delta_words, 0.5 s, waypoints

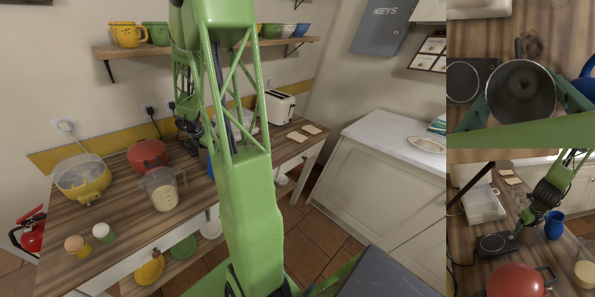R -75 522 673, 27 91 32, 77 0 -64, 90. Camera 591, 0 61 79, 100 0 0

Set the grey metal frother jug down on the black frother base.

R up 71 tipaway 0 close 14
